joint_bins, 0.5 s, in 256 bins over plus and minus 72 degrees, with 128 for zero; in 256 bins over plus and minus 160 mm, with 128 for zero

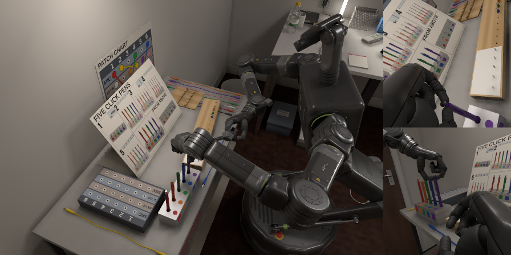R joints 79 34 -98 134 -23 -45 137, 375 111 855, 3 89 -45, 86 20 47, 4, tips 17 33 106, 18 61 108, 6 43 74, -10 40 66, -21 39 60. L joints 124 65 -101 94 121 -62 -36, 543 279 925, 7 -5 -100, -50 87 -7, 0, tips 17 -35 105, 19 -56 107, 6 -44 64, -10 -42 57, -22 -41 52. Torso joints 147. Base. Camera 442 915 1695, 10 -71 -70, -99 -14 0

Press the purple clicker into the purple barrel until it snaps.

128 128 128 128 128 128 128 11 128 128 128 128 128 128 128 128 128 128 128 128 128 128 128 132 124 130 123 129 118 132 0 128 128 128 128 128 128 128 128 128 128 128 128 128 128 128 128 128 128 128
